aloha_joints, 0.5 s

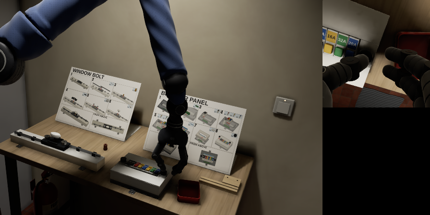R joints -22 135 -84 121 18 12 -157, 112 -816 101, 1 0 -100, -25 -97 0, 22, tips 0 -23 176, 15 22 178, -15 21 178. Torso joints 758. Base. Camera -966 -582 829, 90 -15 -40, -12 -99 9
[-0.378, 2.364, -1.458, 2.117, 0.313, 0.207, -2.739, 0.14, 0.000, -0.023, 0.176, 0.015, 0.022, 0.178, -0.015, 0.021, 0.178, 0.758, 0.000, 0.000, 0.000]

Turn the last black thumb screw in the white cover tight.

[-0.247, 2.349, -1.495, 2.146, 0.209, 0.177, -1.832, 0.15, 0.000, -0.023, 0.177, 0.015, 0.022, 0.178, -0.015, 0.021, 0.179, 0.757, 0.000, 0.000, 0.000]
